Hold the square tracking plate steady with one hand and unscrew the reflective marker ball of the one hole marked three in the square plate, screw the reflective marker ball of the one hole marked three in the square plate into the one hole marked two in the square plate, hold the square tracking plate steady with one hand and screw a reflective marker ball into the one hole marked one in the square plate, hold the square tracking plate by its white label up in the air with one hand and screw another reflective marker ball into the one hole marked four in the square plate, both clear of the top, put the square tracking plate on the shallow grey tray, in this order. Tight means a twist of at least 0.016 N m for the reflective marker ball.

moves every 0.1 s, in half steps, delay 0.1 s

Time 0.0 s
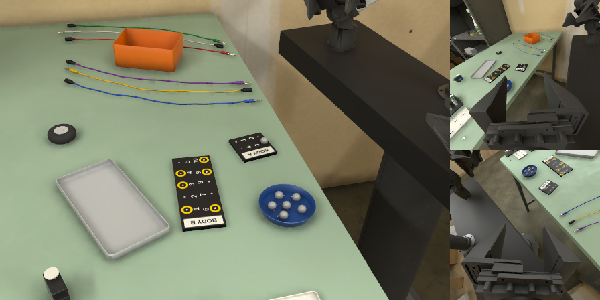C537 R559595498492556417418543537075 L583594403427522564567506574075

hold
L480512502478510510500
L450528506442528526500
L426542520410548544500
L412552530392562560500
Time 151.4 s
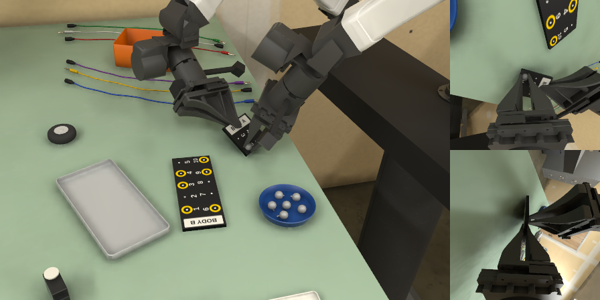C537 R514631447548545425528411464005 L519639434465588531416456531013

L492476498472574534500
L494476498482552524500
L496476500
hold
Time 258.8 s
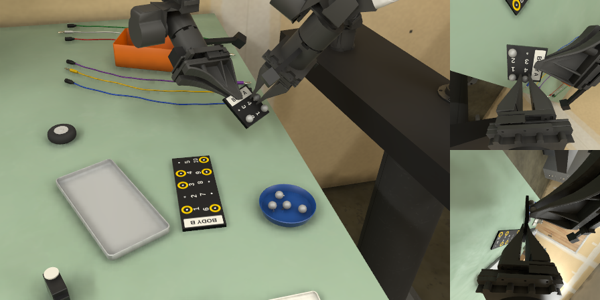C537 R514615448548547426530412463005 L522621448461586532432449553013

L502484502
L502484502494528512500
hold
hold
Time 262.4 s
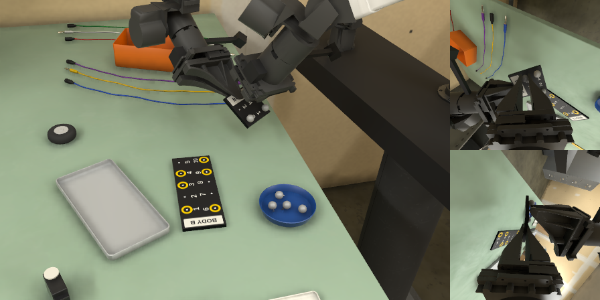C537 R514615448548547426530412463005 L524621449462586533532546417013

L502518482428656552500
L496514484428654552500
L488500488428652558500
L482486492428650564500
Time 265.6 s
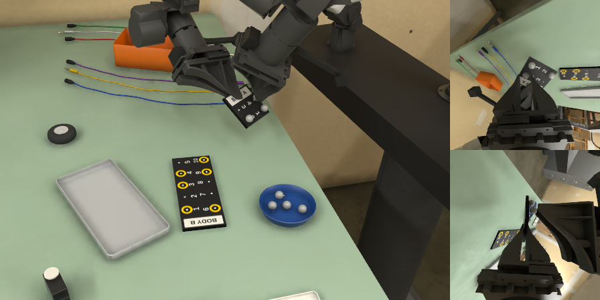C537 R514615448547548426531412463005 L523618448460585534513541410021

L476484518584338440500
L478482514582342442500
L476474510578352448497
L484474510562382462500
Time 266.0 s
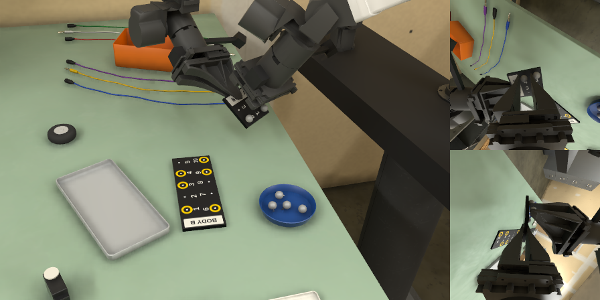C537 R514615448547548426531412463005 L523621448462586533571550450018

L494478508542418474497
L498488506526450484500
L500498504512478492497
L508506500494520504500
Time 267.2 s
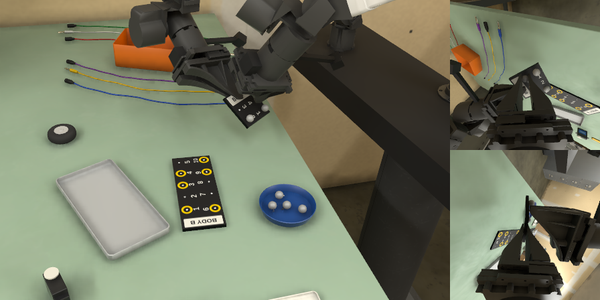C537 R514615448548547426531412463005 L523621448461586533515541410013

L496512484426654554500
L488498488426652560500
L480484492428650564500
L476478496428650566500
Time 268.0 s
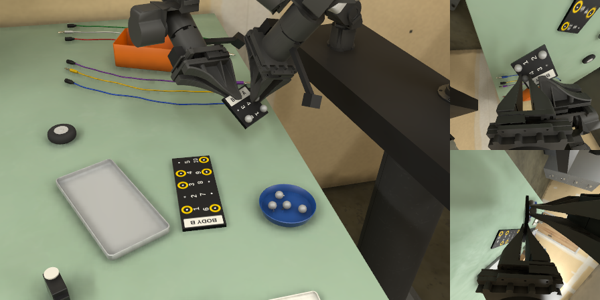C537 R513615448547548426531412463005 L522621448460586532409469471013

L480470516430652568500
L484470518432648566500
L488472518436638562500
L494478510452608548500
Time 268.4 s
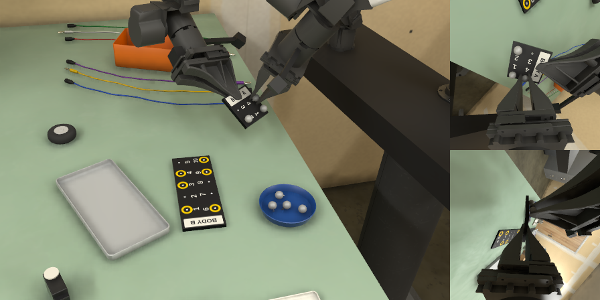C537 R514615448547548426531412463005 L522621448460586532428449548013

L498484502470576532500
L500484500
hold
L502484502
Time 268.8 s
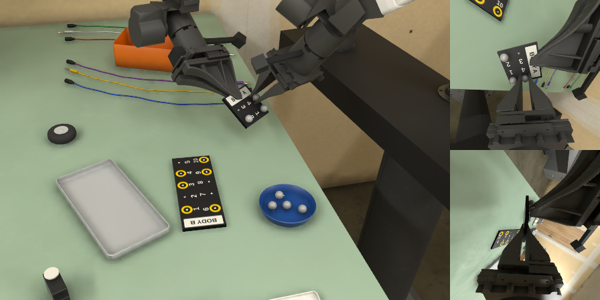C537 R514615448547548426531412463005 L521621448460586533446449567013

hold
L504484502504500502508
L512482500516468488500
L522482496530432472500
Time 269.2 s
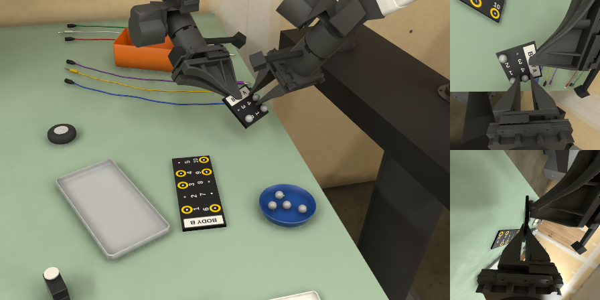C537 R514615448547548426531412463005 L522622448460586533446450568021

L530494494542396456500
L530504494550370446503
L530514494558356438500
L528524494564348432500
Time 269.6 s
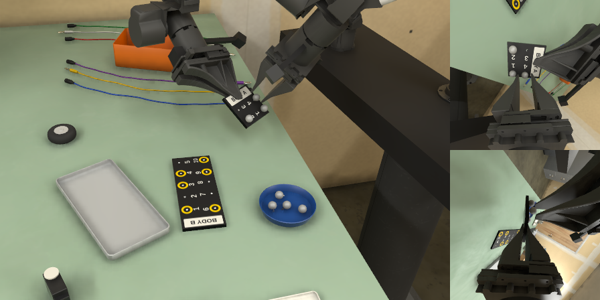C537 R514615448547548426531412463005 L523618448460585533413453515024

L530528494566346430500
L528518498568346430500
L520508502568346432500
L516506508568348434500
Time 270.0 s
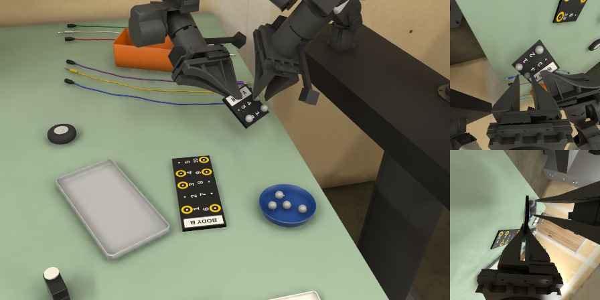C537 R514615448547548426531412463005 L524619447461586533414479453024

L512506514568348434500
L508506518568350436500
L500510520570350436500
L492510520572350440497
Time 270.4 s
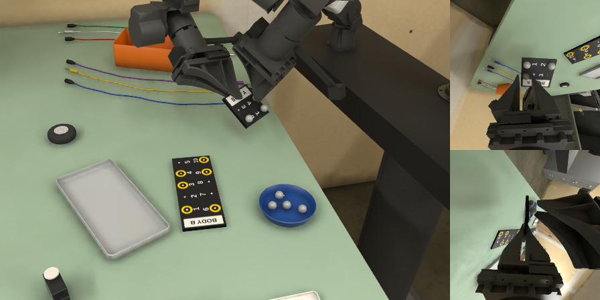C537 R514615448547548426531412463005 L525619447461586533462518409024

L484494520576350444500
L478478520578352448500
L480478518578352446500
L480474516578352448500
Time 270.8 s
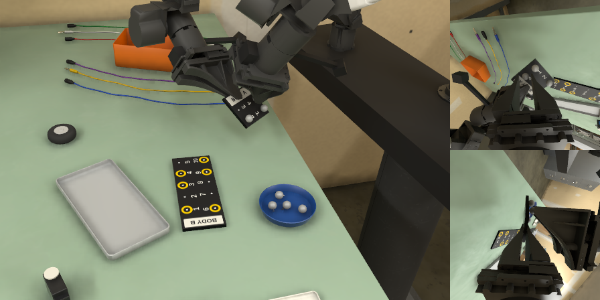C537 R514615448547548426531412463005 L523621448461586533539548421021

L478468514576356450500
L478468510572364454497
L486474510556392464500
L494484508540424476497
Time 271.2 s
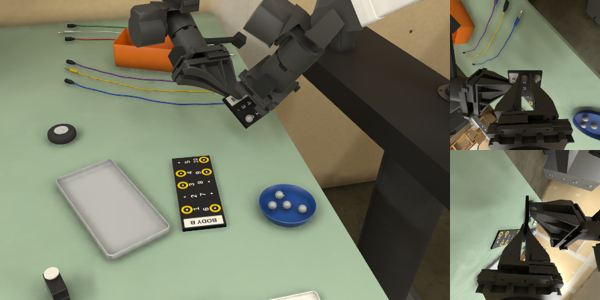C537 R514615448547548426531412463005 L523621449461586533580550466018

L498490508524454486500
L500498506512480492497
L508506500492520504500
L518516494472562514497
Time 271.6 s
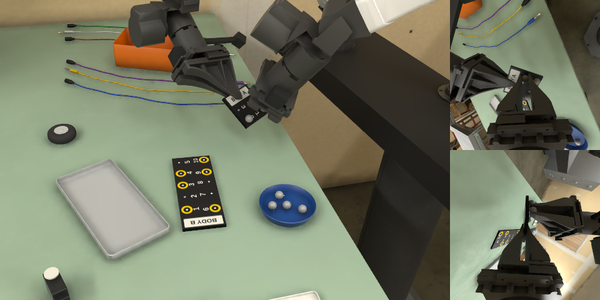C537 R514615448547548426531412463005 L523621449460585534587547484013

L522520490454598528500
L524522488440626536500
L520522484432642544500
L516522482428650548500
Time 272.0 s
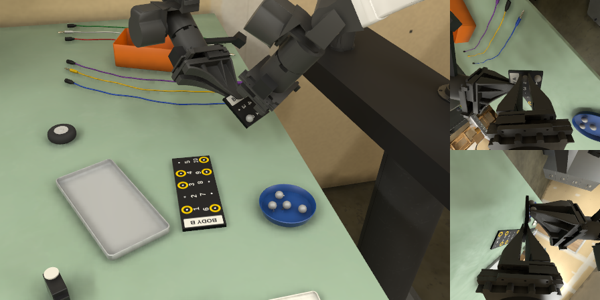C537 R514615448548548426531412463005 L523621449461586534562552441013

L512520480426654550500
L508518480426654552500
L502516482426654552500
L496512484426654554500
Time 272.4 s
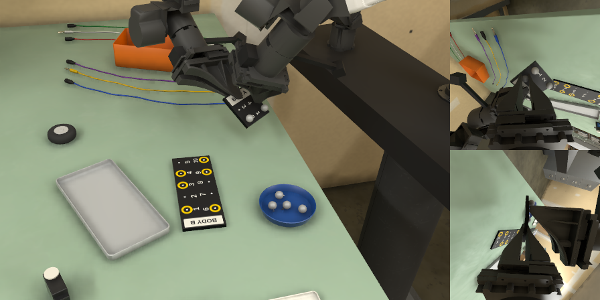C537 R514615448548548426531412463005 L523621448461586533488531406013

L488498488424652560500
L480484492426652566500
L478480496426650568500
L476474500428650568500
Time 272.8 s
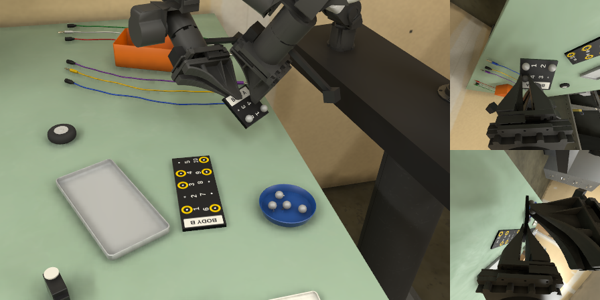C537 R513615448547548426532412463005 L522621448460586533433497426013

L478472504428650568500
L476472508428650568500
L478470512428650568500
L480470516428652568500
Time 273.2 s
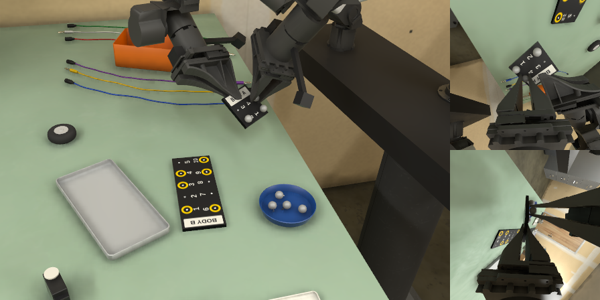C537 R513615448547548426532412463005 L522621448460586532408462488013

L484470518430648566500
L488472518436638562500
L494478512452610548500
L500482504470576532500
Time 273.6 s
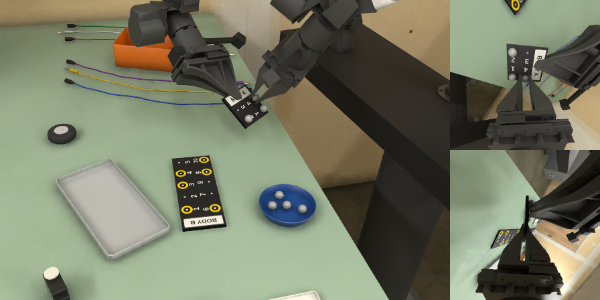C537 R514615448547548426531412463005 L522621448460586532433448553013

L500484500
hold
hold
L518498502516468482508
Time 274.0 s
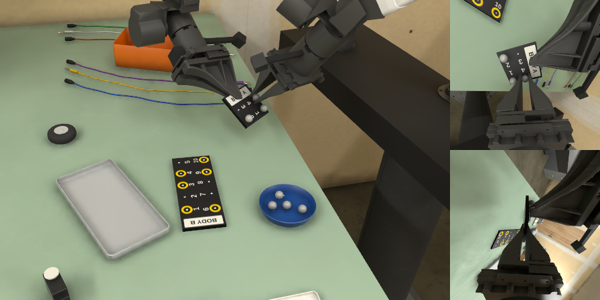C537 R514615448547548426531412463005 L521621448460586532447449568013

L532510502534424460500
L538512498552382442500
L534508494562354434503
L532512494568338428500
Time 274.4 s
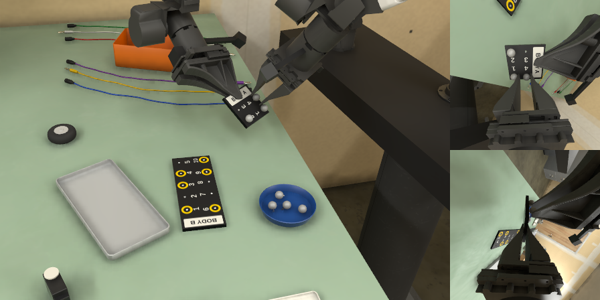C537 R514615448547548426531412463005 L523620448461586533420450534024

L534516496570332426500
L532514502572330424500
L526510502574328426500
L518508506574328426500
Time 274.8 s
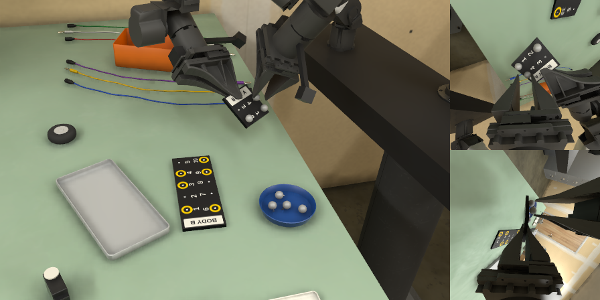C537 R514615448547548426531412463005 L524619447461586533412477458024

L514506512576330428500
L506506516576332430500
L500502520578334432497
L490490522582336436500
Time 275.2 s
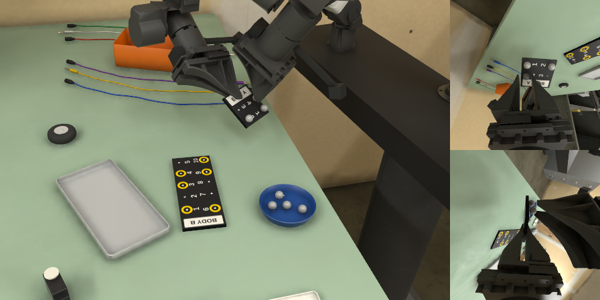C537 R514615448547548426531412463005 L525619447461586533465519408021

L480478522586338442500
L476478522586336442500
L478484518586338440500
L478478514584342442500
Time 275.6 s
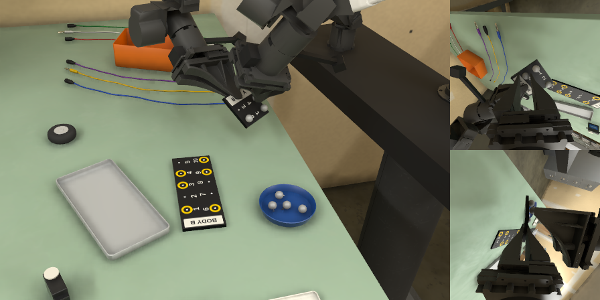C537 R514615448547548426531412463005 L523621448461586533541548423021

L476470512578350450497
L484472510562382462500
L494482506544418472497
L496492506528450484500
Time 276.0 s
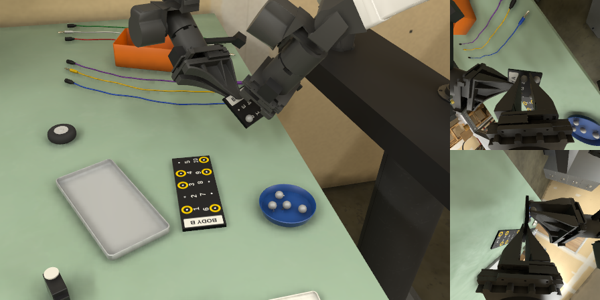C537 R514615448547548426531412463005 L523621449460585533583549475015

L500500504514478490497
L508508498492518502500
L520516494472560514497
L524520490454598526500
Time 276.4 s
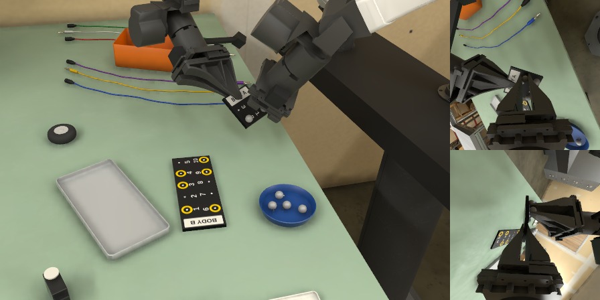C537 R514615448547548426531412463005 L523621449460585534585549478013

L524522488440624536500
L520524484432640542500
L516522480428650548500
L512522480426654550500
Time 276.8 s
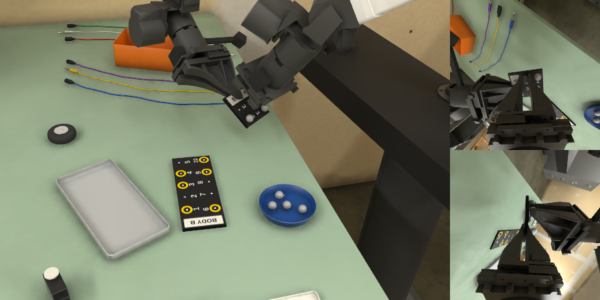C537 R514615448547548426531412463005 L523621449461586533548550428013

L506520480426654552500
L500518480426654552500
L494512482426652554500
L486498486424652560500
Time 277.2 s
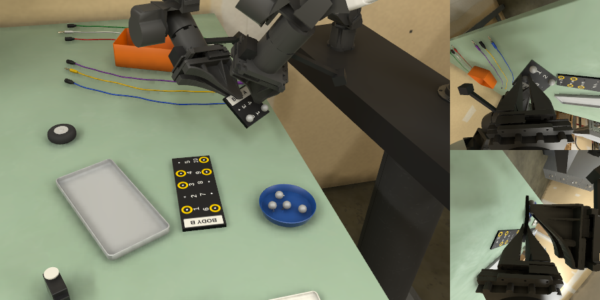C537 R514615448547548426531412463005 L523621448461586533478526406013

L478484492426650566500
L476478496426650568500
L474474500428650568500
L476472504428650568500
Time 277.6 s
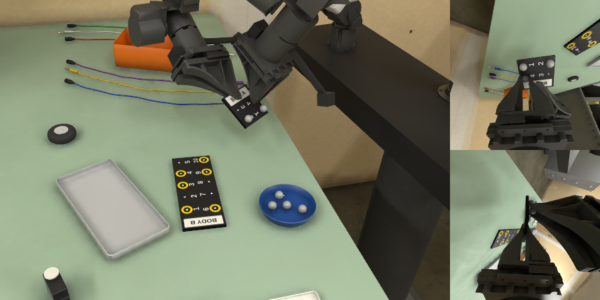C537 R513615448547548426532412463005 L522621448460586532422487439013

L476472510428650568500
L478470514428650568500
L480470518428650568500
L484470520430648566500
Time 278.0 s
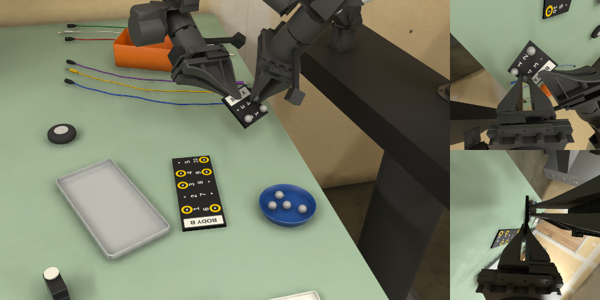C537 R513615448547548426532412463005 L522621448460586532411456506013

L488474520436640562500
L494478512452610548500
L500484504470578532500
L502486502
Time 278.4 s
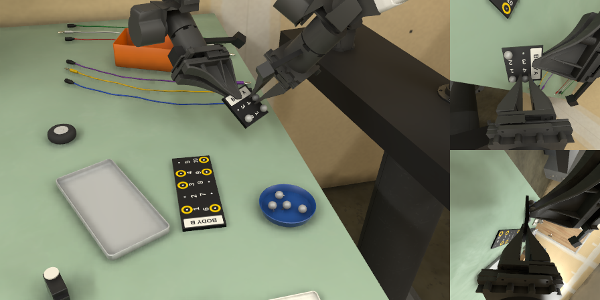C537 R514615448547548426531412463005 L521621448459585532440448561013

hold
hold
L520500504518470480508
L532512504536426458500
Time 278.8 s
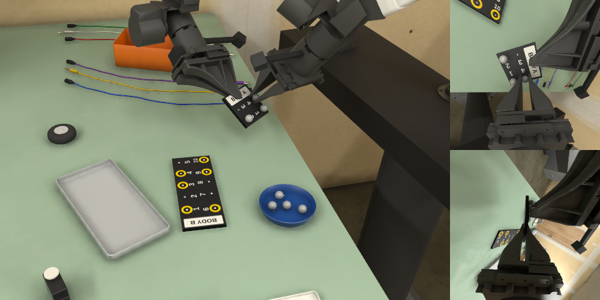C537 R514615448547548426531412463005 L521621448459585533445448565013

L538514500554382440500
L538514494564354430511
L536514494568338426500
L536510496572332426500
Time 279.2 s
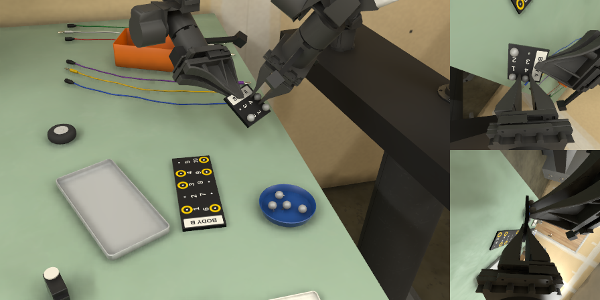C537 R514615448548547426530412463005 L523620447461586533413454516024

L530508502572330426500
L524508502574330426500
L518508506574330426500
L514508512576332428500
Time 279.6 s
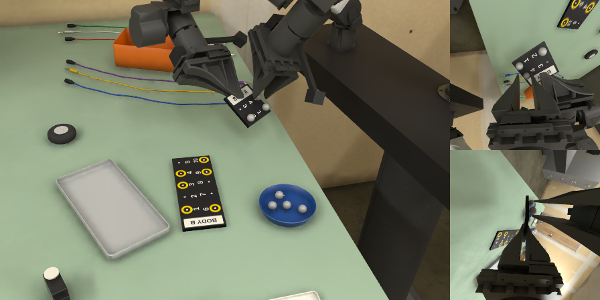C537 R514615448548547426530412463005 L524619447461586533421487440024

L508506518576334428500
L500502522578336430497
L490488524582336434500
L480476522584338440500
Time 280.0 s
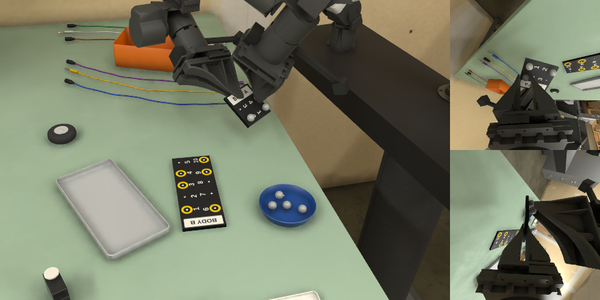C537 R514615448548547426530412463005 L524619447461586533483529406021

L476476520586338442500
L478482518586338442500
L480480514584342442500
L476472512578352448497
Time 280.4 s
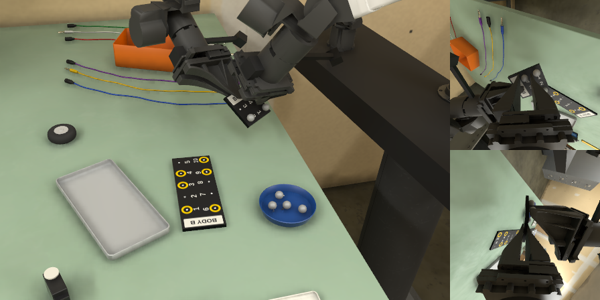C537 R514615448548547426530412463005 L523621448461586533557551435021

L482474512562384460500
L492482510544418472500
L496490510528450484497
L498496510514478494500
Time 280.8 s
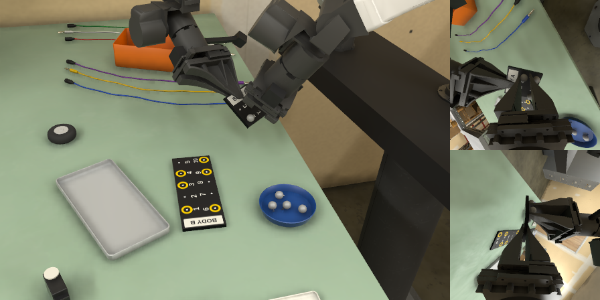C537 R514615448548548426530412463005 L523621448461586533586547480015

L508504504494520504497
L518512500474562516500
L522516496456600528497
L524520494440626538500
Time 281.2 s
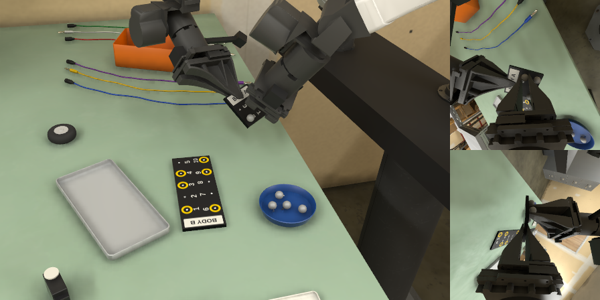C537 R514615448548547426530412463005 L523621448460586533580550467013

L522522490434642544500
L520522488428650548500
L516520486426654548500
L512520484426656550500
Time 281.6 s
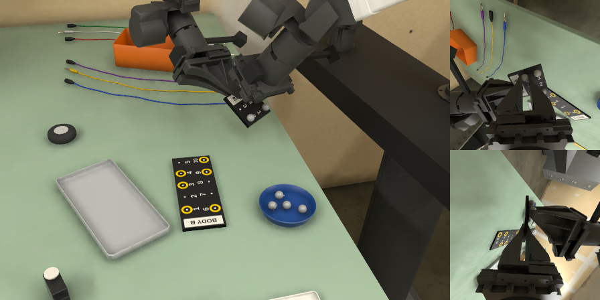C537 R514615448548547426530412463005 L523621448460585533531547417013

L506518484426656550500
L502516486426654552500
L494502488424652558500
L486490492424650564500
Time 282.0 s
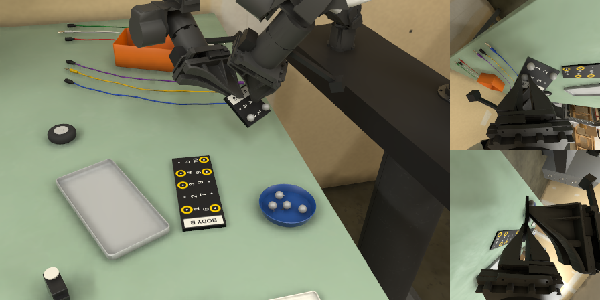C537 R514615448548547426530412464005 L522621448459585534461517410013

L482484494424650566500
L482480496424648566500
L482476500426648566500
L480476504426648568500
